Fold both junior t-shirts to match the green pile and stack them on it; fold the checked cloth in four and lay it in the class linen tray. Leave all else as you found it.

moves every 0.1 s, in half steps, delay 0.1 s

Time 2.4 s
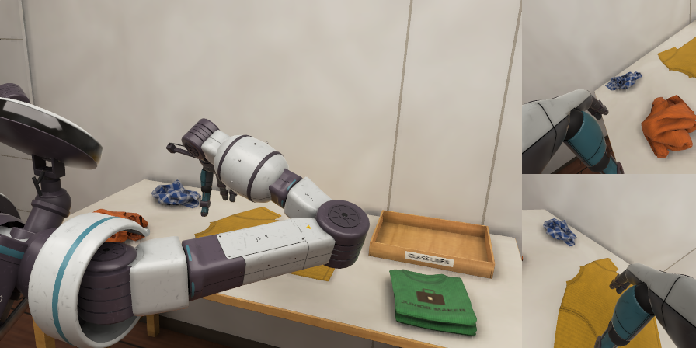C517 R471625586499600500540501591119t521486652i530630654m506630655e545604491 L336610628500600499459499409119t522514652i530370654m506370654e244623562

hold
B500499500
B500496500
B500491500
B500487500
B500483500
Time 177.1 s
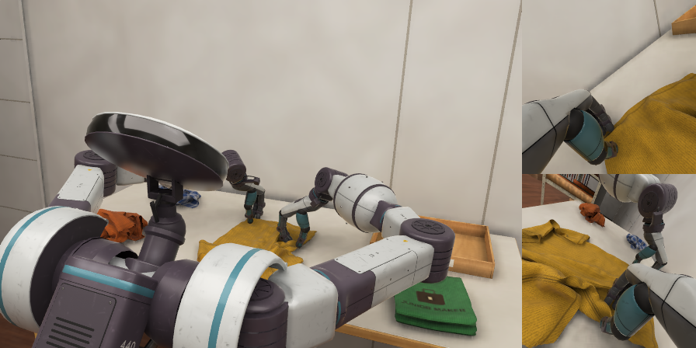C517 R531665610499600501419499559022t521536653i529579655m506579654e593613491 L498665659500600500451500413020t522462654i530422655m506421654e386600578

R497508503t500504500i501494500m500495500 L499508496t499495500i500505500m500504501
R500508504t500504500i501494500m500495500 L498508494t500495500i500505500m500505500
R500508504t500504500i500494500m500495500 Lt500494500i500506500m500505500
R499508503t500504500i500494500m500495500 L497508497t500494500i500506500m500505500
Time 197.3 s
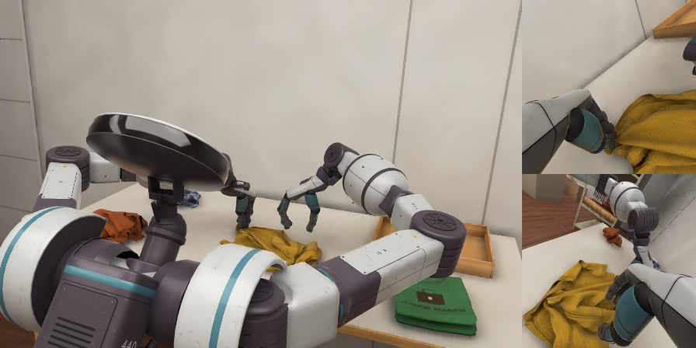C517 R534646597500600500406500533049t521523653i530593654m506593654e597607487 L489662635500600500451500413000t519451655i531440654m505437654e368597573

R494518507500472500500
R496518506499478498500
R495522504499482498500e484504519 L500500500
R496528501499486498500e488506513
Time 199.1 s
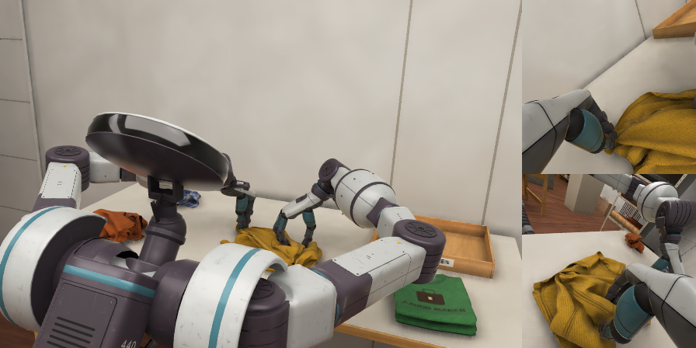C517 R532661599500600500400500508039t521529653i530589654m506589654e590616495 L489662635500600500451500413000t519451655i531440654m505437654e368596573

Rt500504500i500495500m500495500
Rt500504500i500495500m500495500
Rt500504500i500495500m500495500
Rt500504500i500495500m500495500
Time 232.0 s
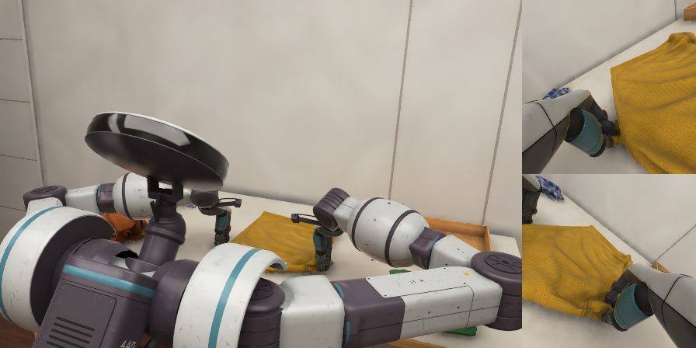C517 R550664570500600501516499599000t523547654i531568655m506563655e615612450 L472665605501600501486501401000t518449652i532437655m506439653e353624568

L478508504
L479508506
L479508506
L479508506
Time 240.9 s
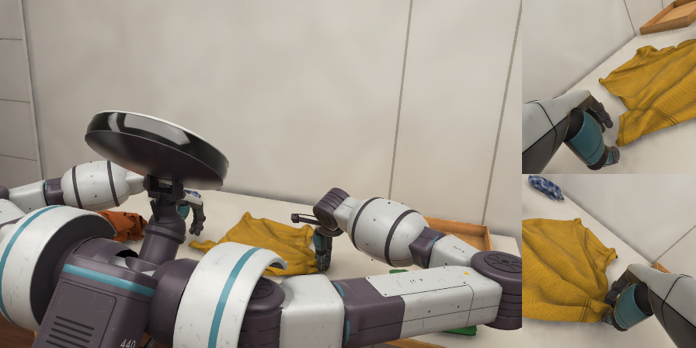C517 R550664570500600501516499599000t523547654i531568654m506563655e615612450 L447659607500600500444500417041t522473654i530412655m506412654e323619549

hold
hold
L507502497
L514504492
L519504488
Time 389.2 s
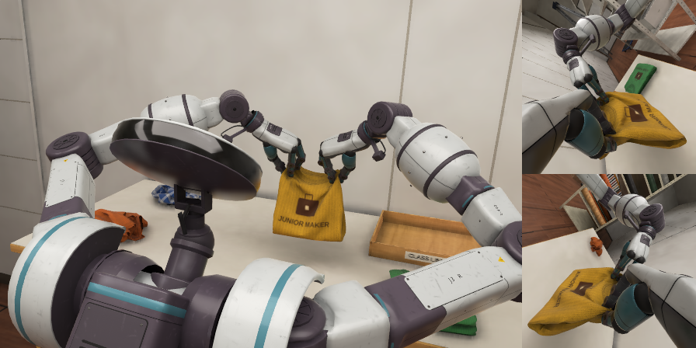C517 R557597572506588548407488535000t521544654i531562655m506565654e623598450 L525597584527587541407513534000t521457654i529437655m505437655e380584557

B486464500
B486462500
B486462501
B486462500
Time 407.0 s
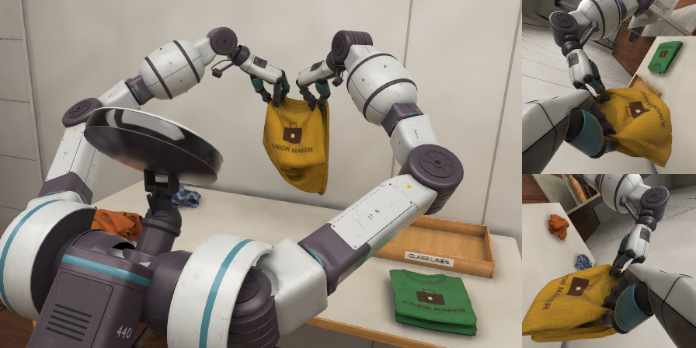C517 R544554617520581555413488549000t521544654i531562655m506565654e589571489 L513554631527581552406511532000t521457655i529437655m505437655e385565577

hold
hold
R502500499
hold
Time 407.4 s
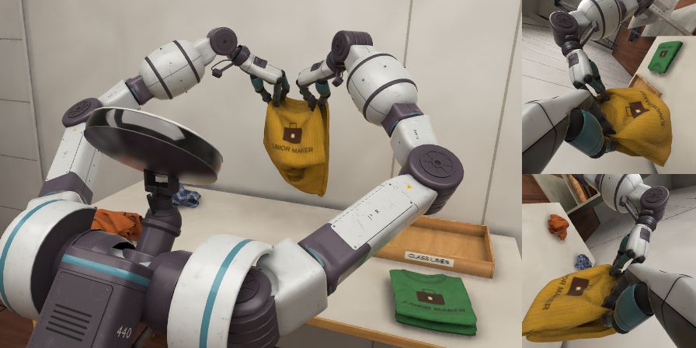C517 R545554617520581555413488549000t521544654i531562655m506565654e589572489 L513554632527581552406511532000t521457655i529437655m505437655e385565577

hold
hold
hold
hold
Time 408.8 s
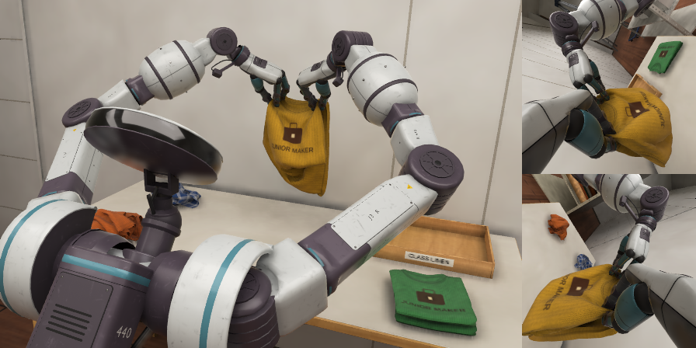C517 R545554617520581555413488549000t520543654i530562655m506565654e589572489 L513554631527581552406511532000t521457655i529437655m505437655e385565577

Rt502510498i500496499
hold
hold
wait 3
R500462500t502509498 L500462500
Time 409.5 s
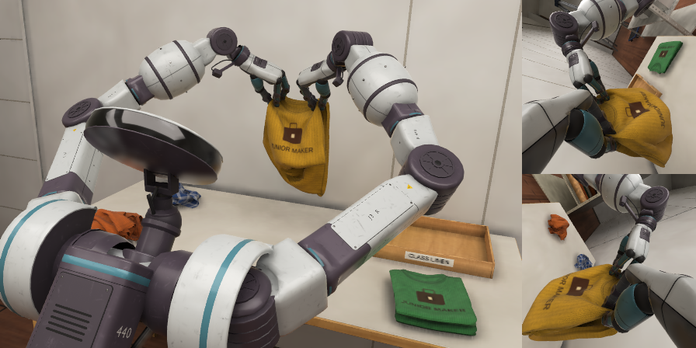C517 R545554617520581555413488549001t520543654i530563655m506565654e589572489 L513554631527581552406511532000t521457655i529437655m505437655e385565577

R500442500 L500442500
R497520497 L499518496e490508502
R497602499 L497604499e458546515
R505534507 L502534510e489514504
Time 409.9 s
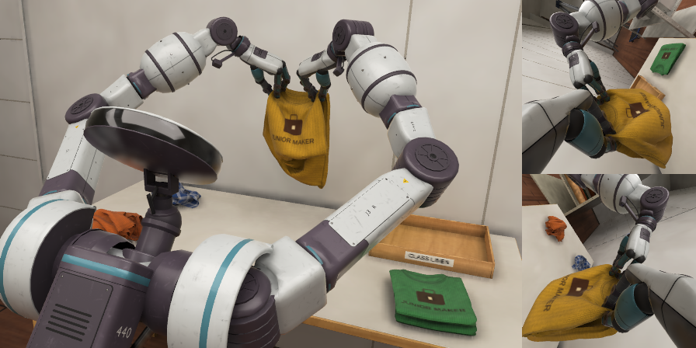C517 R544550617520581555413488549000t520543654i530563655m506565654e588570490 L513549630527581552406512532000t521457655i529437655m505437655e387563577

R502424506 L503424507e534460488
R494468491500500500500 L498470490e509488496
R495580487 L494580485e467544513
R504570505 L500570506e474536510
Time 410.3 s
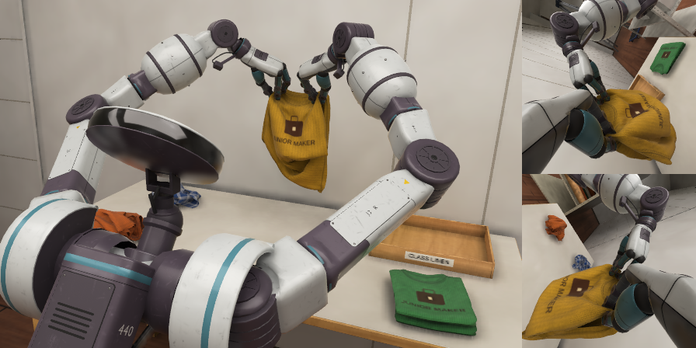C517 R544550617520581555413488549000t520543655i530563655m506565654e588570490 L513550631528581552406512532000t521457655i529437655m505437655e386563577

R506488515 L506486515e509486496
R498454501 L500454500
L494472485
R499492492
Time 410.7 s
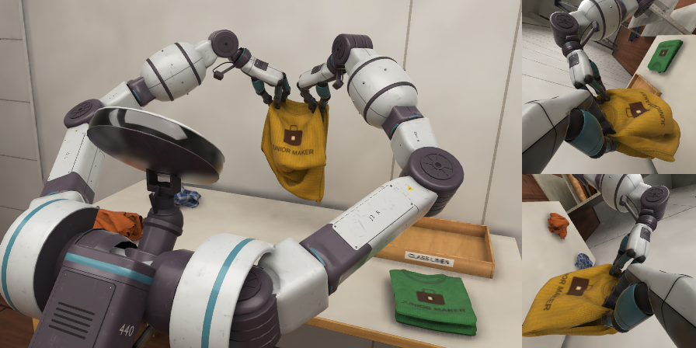C517 R545555618520581555414488549000t520543655i530563655m506565654e589572490 L514555632527581551406511532000t521457655i529437655m505437655e385565577

hold
hold
hold
hold
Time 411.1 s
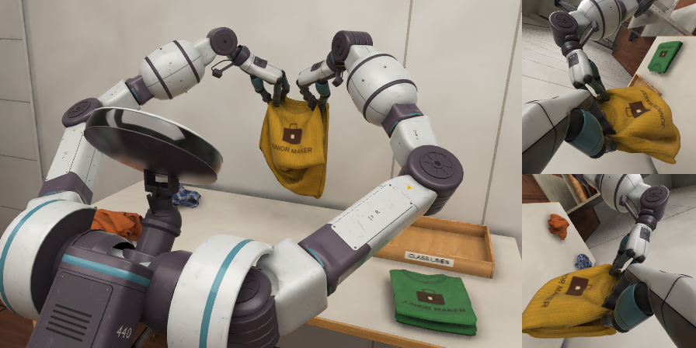C517 R545554618520581555414489549000t520543655i530563655m506565654e589572489 L514554632527581552406511532000t521457655i529437655m505437655e385565577

hold
hold
hold
hold
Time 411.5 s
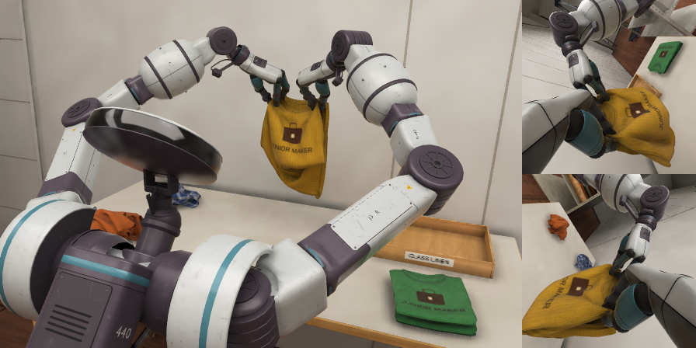C517 R545554617520581555414489549000t520543655i530563655m506565654e589572489 L513553631527581552406511532000t521457655i529437655m505437655e385565577

hold
hold
hold
hold
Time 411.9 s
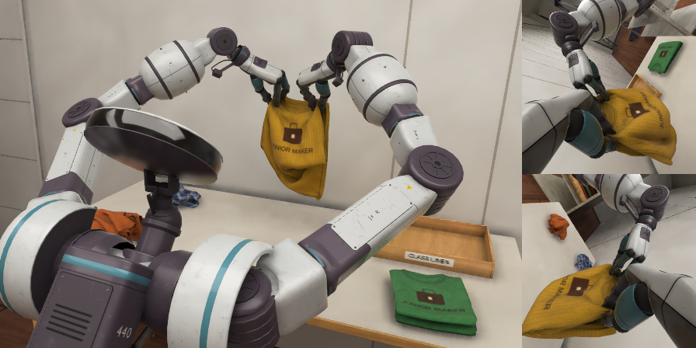C517 R545554617520581555414489549000t520543655i530563655m506565654e589572489 L513554631527581552406511532000t521457655i529437655m505437655e385565577

hold
hold
hold
hold
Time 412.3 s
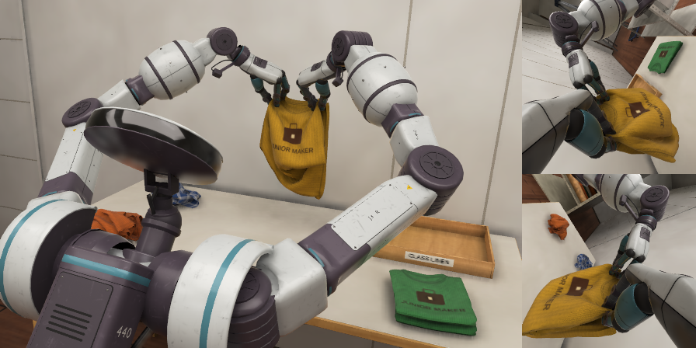C517 R545554617520581555414489549000t520543655i530563655m506565654e589572489 L513554631527581552406511532000t521457655i529437655m505437655e385565577

hold
hold
hold
hold
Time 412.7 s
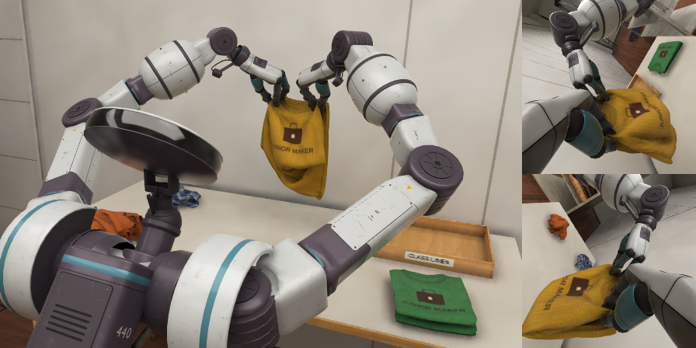C517 R545554617520581555414489549000t520543655i530563655m506565654e589572489 L513554631527581552406511532000t521457655i529437655m505437655e385565577

hold
hold
hold
hold
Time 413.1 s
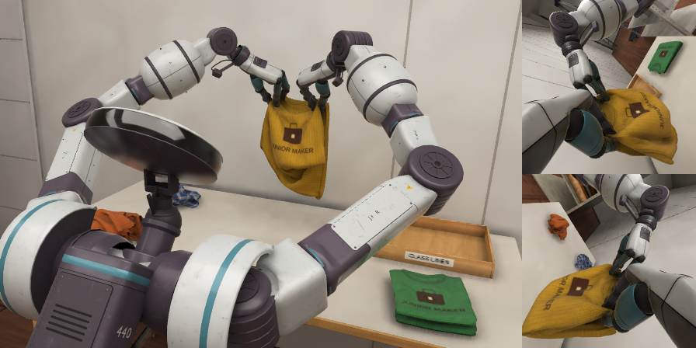C517 R545554617520581555414489549000t520543655i530563655m506565654e589572489 L513554631527581552406511532000t521457655i529437655m505437655e385565577

hold
hold
hold
hold
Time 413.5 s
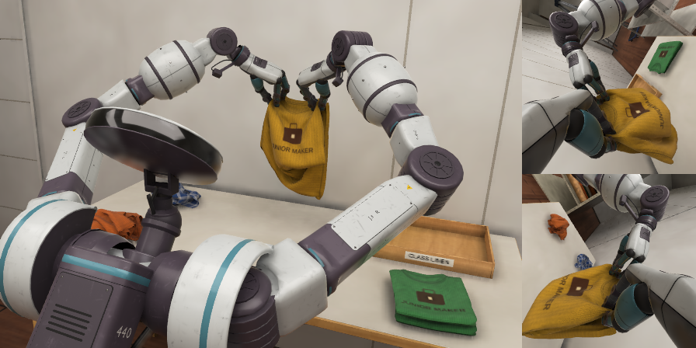C517 R545554617520581555414489549000t520543655i530563655m506565654e589572489 L513554631527581552406511532000t521457655i529437655m505437655e385565577

hold
hold
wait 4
R493502505t502510497i499494498 L494502507
R488504513t503516495i499490496m500496498 L486504514498502501500
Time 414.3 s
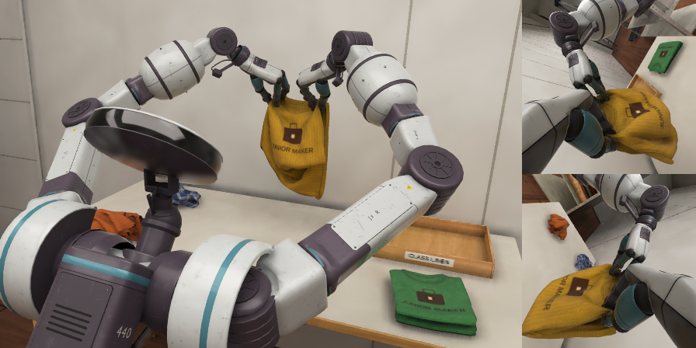C517 R545554617520581555414488549000t520543655i530563655m506565654e589572489 L513554631527581552406511532000t521457655i529437655m505437655e385565577

R480508521498498501500t503523492i499486494m500494497 L481508523
R474510528t504524492i499485494m500493497 L477512529498502501500
R470514533498496501500 L470514533498502501500
R469516536498496501500t503523492 L467516535498502501500
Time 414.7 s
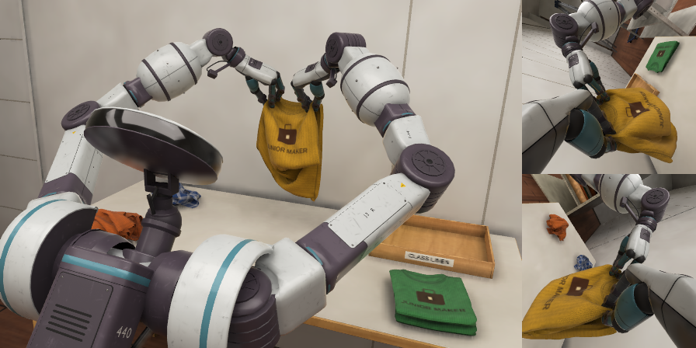C517 R540556622519582554413489548000t520545654i531563655m505564654e586572493 L509556636528582550406511533000t521457655i529437655m505437655e384567578

R466520538496498501500 L466518539496502501500e490510502
R464522540497498503500 L465522542496502501500
R466524539497496503500 L466524539496502501500
R470526538496496501500e471502531 L468528539494502502500
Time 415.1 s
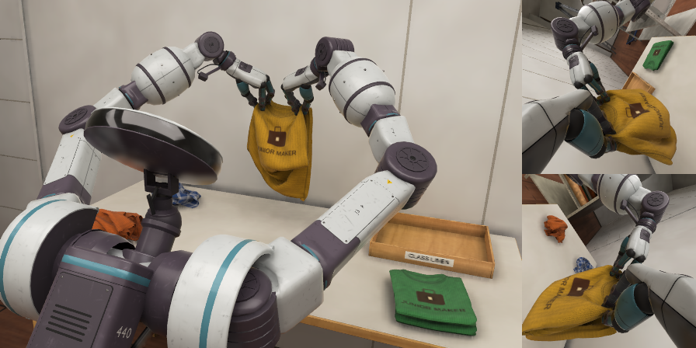C517 R532560630516584552412488546000t520544654i531563655m505564654e580573501 L501560645528583548407512534000t521457655i529437655m505437655e382570579

R471528535496498501500e474504528 L472528537494502502500
R474526532497498503500e476506527 L472528533496502501500
R475528529497498503500 L475530529496502501500
R479530528496498501500 L479530528494502502500
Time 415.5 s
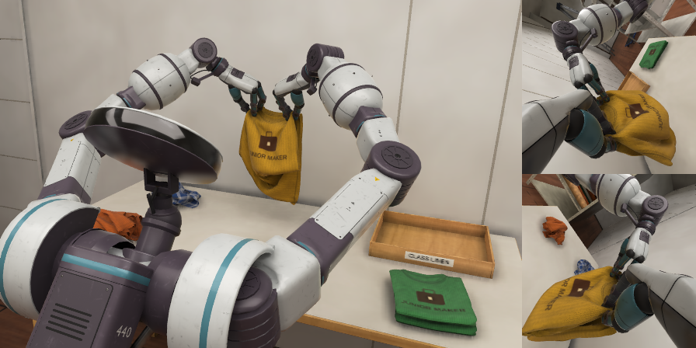C517 R526566638513586550411488545000t520544654i531563655m505564654e574574508 L495567652528585544407512536000t521457655i529437655m505437655e381574580

R480532525496496501500 L483530526494502502500
R486534523497498503500 L484534524494502502500
R487534520495498504500 L486534519494500502500
R489532515494498502500 L489534515494500502500
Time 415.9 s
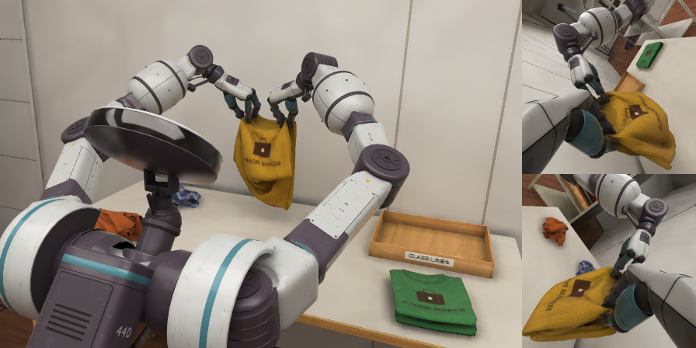C517 R522574643511587548411488543000t520544654i531563655m505564654e570578513 L491574657528587540408512537000t521457655i529437655m505437655e381578581

R490534513494500502500 L491534515494500502500e498508501
R492534512494500502500e493514509 L492534512494502502500
R495536509495500504500e500512504 L495534509494502502500
R498534505497500503500 L498536505494500502500
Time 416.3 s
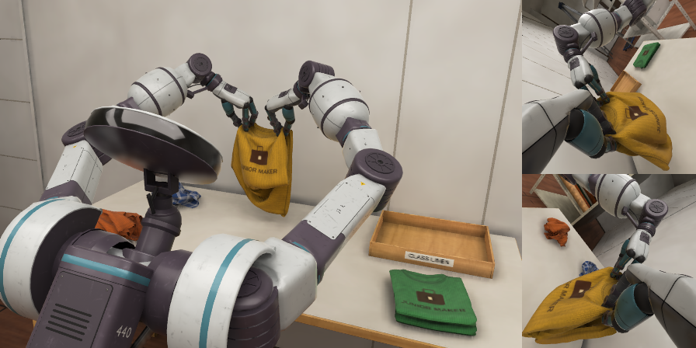C517 R520581646509590544411488543000t520544654i531563655m505564654e567581516 L489581660527589536408513537000t521457655i529437655m505437655e381581582

R503542503494500502500 L501542502494500502500
R504542500493498503500 L503542501494500502500
R506546498493498505500 L506546500493500503500
R509546496495500504500 L509546496493500503500
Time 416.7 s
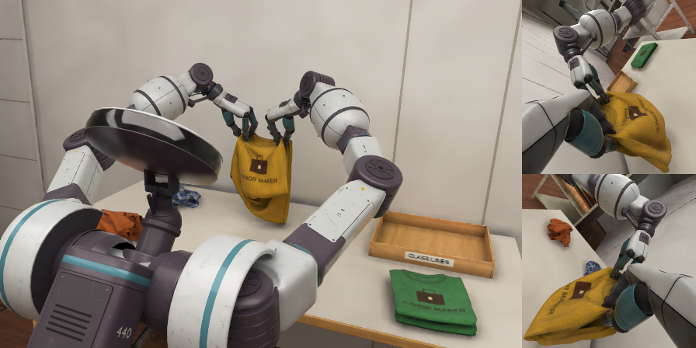C517 R520591646506591540411487543000t520544654i531563655m505564654e568585517 L489591660525591532408513536000t521457655i529437655m505437655e381585583

R514544497493500503500 L513544495493500503500
R515538494493500503500e509514496 L515538494492500501500e508512503
R518534491493500505500 L518534491492500501500
R524530486493500505500 L523530487493500503500
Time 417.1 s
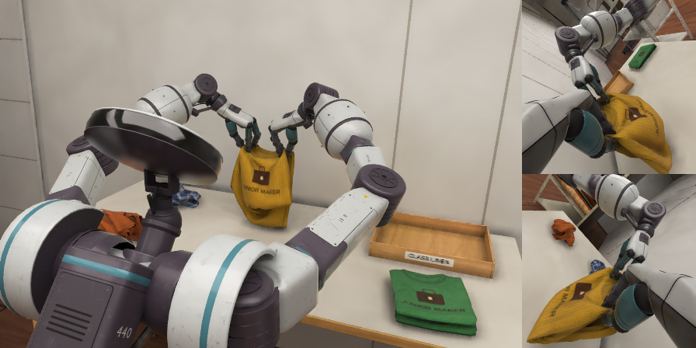C517 R523600645504593535411487544000t520544654i531563655m505564654e570590516 L492600659524593526407514535000t521457655i529437655m505437655e382589584

R531528481491500506500 L531528481493500503500
R535526480491500504500 L535526480491500504500
R537526479491500504500 L535526480491500504500
R536524477491500506500 L537526479491500504500e522504500
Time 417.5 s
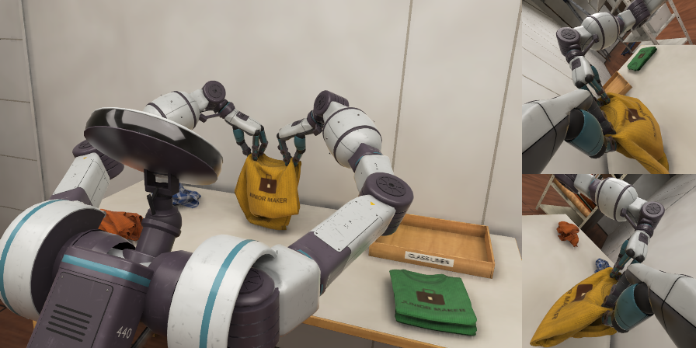C517 R530606641501595530412487545000t520544654i531563655m505564654e574595514 L498606655521595520407513535000t521457655i529437655m505437655e386592585

R534526478491500506500 L534528478490500502500e518504501
R533528480491500504500 L532526478492500501500
R531532481489500504500 L531530481491500504500
R530528484491500506500e513510490 L530530484491500504500
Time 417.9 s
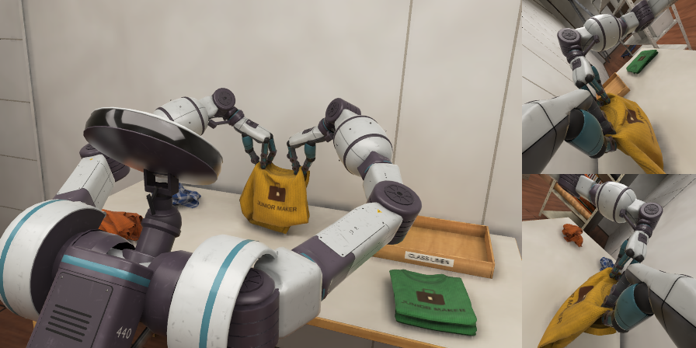C517 R537612636497597524412487546000t520544654i531563655m505564654e578599511 L505612650520597514407514534000t521457655i529437655m505437655e391593585

R530532484491500506500e513512488 L527532482490500502500
R529532482489500504500e509514490 L527530482490500502500
R524528484491500504500e508512493 L524528486491500504500
R521526487491500506500 L521528487491500504500
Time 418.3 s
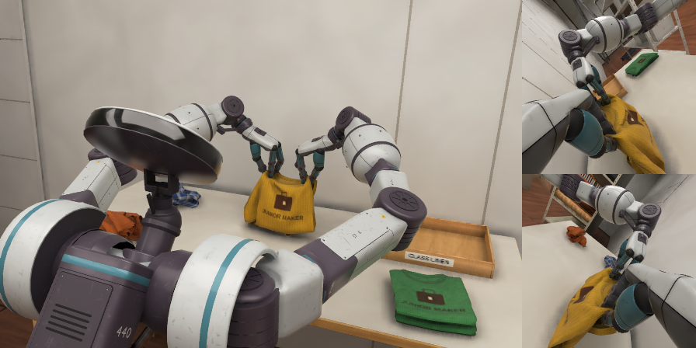C517 R543619632494598517413486547000t520544654i531563655m505564654e581602508 L512619646517598507407514533000t521457655i529437655m505437655e396596586

R519522488493500503500 L519522488493500503500
R516518491494500502500 L515518490494500502500
R510512494494500502500 L510512492
R507510495 L507510495497500499500
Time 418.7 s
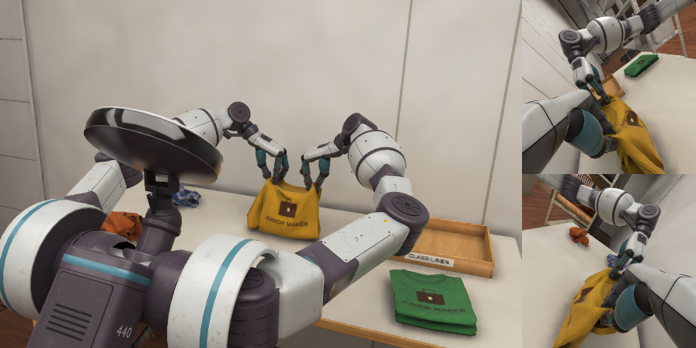C517 R547624629491599512413486548000t520544654i531563655m505564654e582604507 L515624643515599502406514532000t521457655i529437655m505437655e400598586

R503506497
L502502499498500501500
hold
hold
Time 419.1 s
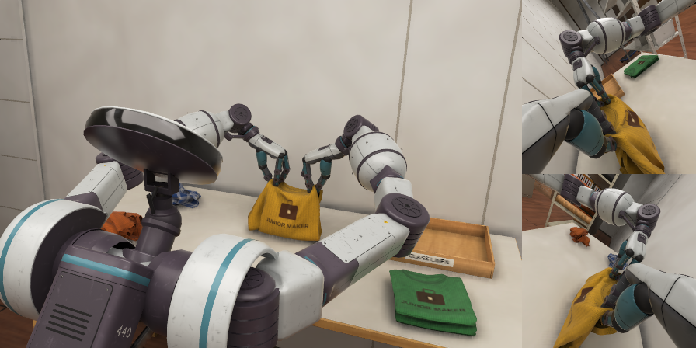C517 R548625629491599511413487548000t520544654i531563655m505564654e582605507 L516625643515599500406514532000t521457655i529437655m505437655e401599586

hold
hold
R497490497504500499500 L497490497504500499500
R495480493507502497500 L495480493507500497500
R492468486511502496500 L492468486511498496500
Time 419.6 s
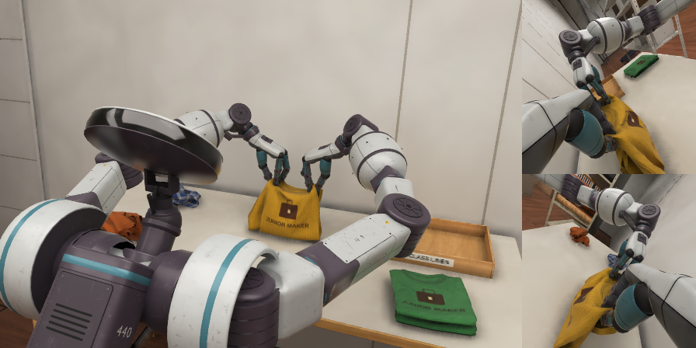C517 R547624629492599513413486548000t520544654i531563655m505564654e583605506 L516624643516599502406514532000t521457655i529437655m505437655e400598586

R489460483512502493500 L489462483516496496500e459480499
R487456479516504491500e529480465 L485458478517498495500e447476496
R484456476518504491500 L483456474519498494500
R484456470520504490500 L484458470521498494500
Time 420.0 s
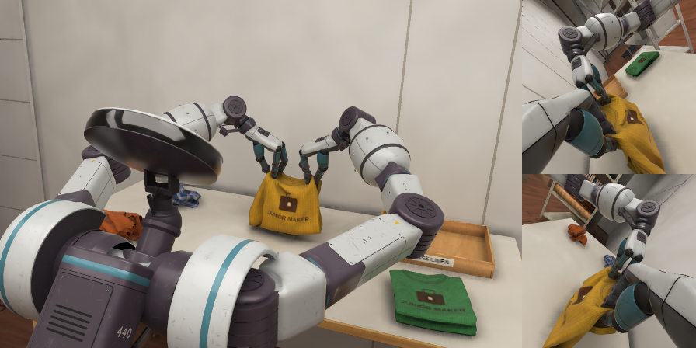C517 R545615625498597523414486549000t520544654i531563655m505564654e588602501 L513615639519597514406513532000t521457655i529437655m505437655e391595586

R482466466518502491500 L483466468519498493500
R482480466516502491500 L482480466517498493500
R482494466514502492500 L483494464515500494500e444498490
R482506462512500493500e530504456 L482506462513500495500e447498487
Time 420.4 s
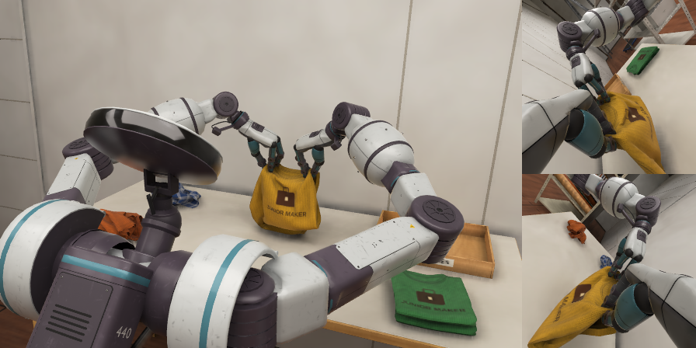C517 R542609619506593536414487549000t520544654i531563655m505564654e595600491 L510609632523593529406513532000t521457655i529437655m505437655e379592584

R481512458512498493500 L481512458513500495500
R479516454510500494500 L479516454511502496500
R479526453509500494500 L477526453510502498500
R479530453509500494500 L478530455510500498500
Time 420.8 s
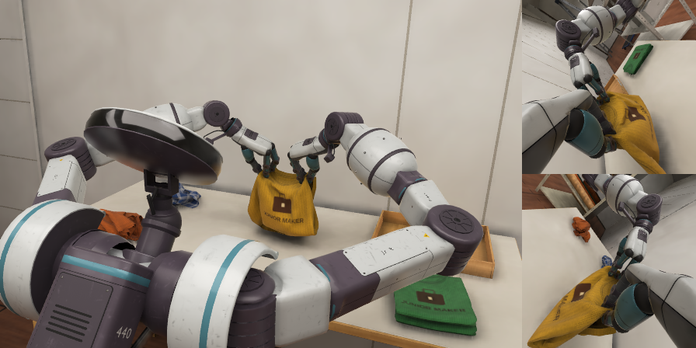C517 R538611609511589544413487548000t520545654i531563655m505564654e601602482 L506612624526589538407513534000t521457655i529437655m505437655e367593581

R479532453509498494500e523512454 L479532453509500496500e451506485
R478532451509498494500e521510455 L478532451509500496500
R478532451509500494500e518512458 L478530451509500496500
R479532454507500495500e518514458 L479532453507500497500
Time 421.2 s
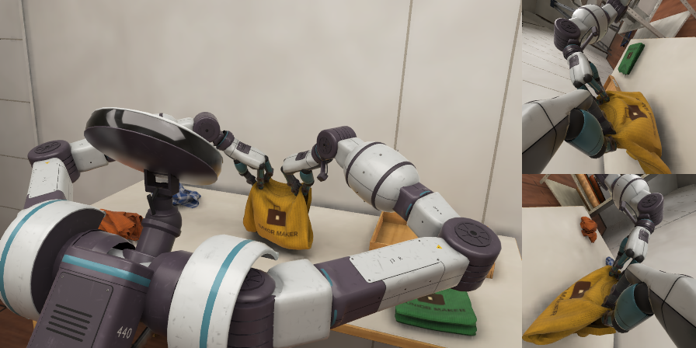C517 R533618599515585550412488546000t520545654i531563655m505564654e606605472 L501618613527585545407512534000t521457655i529437655m505437655e357595578

R478532457507500497500e515512462 L478532457507502497500
R479530459507500497500 L481532458508502499500
R481530458507498495500 L481532458508500499500
R481532458505498496500 L481532458507500497500
